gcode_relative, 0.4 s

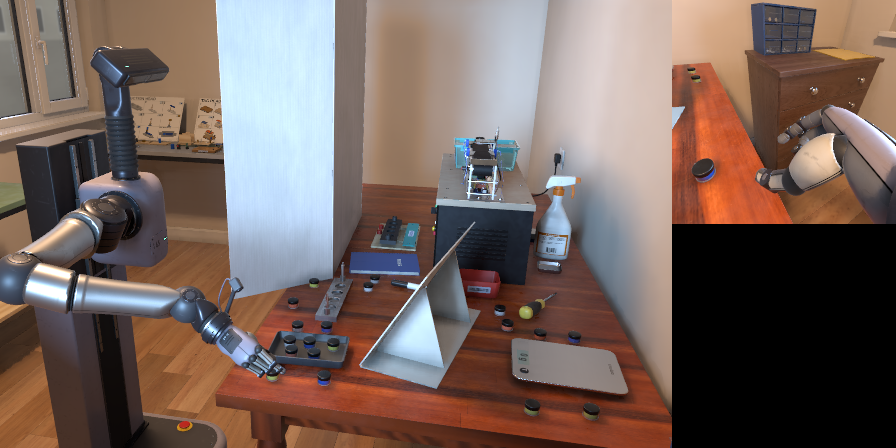R 528 -338 84, 60 41 -69, 61 -79 6, 24, tips 13 13 104, 13 63 105, 5 36 62, -9 34 56. Base. Camera 814 -1236 676, -18 93 -32, 98 19 1

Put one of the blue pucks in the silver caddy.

G91 G1 X32.7 Y34.8 Z-24.9 A2.3 B0.4 C5.0 S25.1
